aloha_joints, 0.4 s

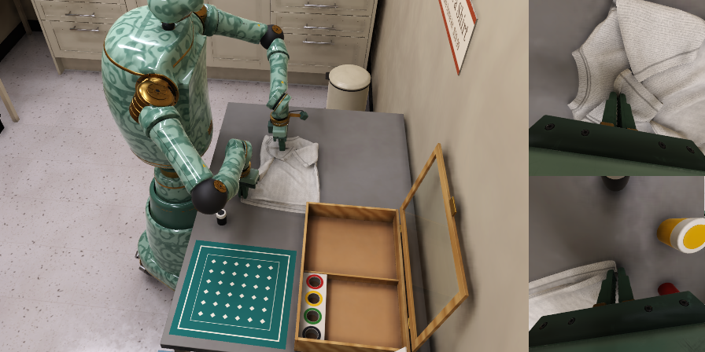R joints 68 50 -107 130 73 -84 35, 285 -176 15, 2 6 -100, -98 21 0, 7. L joints 73 25 -101 103 86 -89 112, 397 73 17, 7 0 -100, 1 -100 0, 4. Torso joints 351. Base. Camera 498 -1273 1261, -9 69 -72, 99 11 -1
[1.274, 0.429, -1.767, 1.803, 1.498, -1.560, 1.956, 0.03, 1.196, 0.864, -1.874, 2.262, 1.280, -1.459, 0.612, 0.06, 0.351, 0.000, 0.000, 0.000]

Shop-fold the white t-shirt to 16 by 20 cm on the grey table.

[1.271, 0.421, -1.768, 1.796, 1.497, -1.559, 1.957, 0.05, 1.197, 0.863, -1.869, 2.243, 1.287, -1.448, 0.591, 0.01, 0.351, 0.000, 0.000, 0.000]
